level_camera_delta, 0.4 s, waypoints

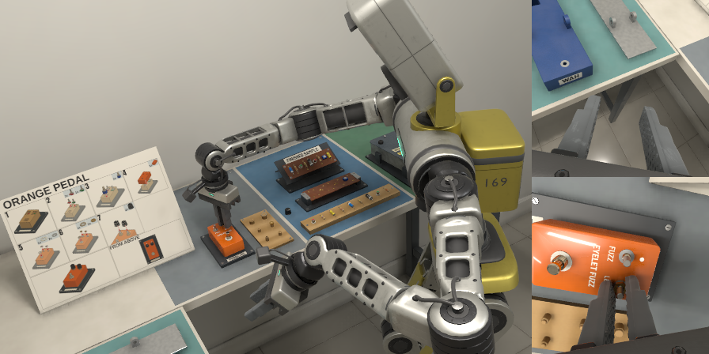R -240 922 1260, 0 100 0, -78 0 63, 12. L -135 821 830, -72 68 14, 19 0 98, 39. Base. Camera 982, -7 53 84, 99 14 0

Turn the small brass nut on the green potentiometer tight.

R500500500500611500497 L500500500 B500500500
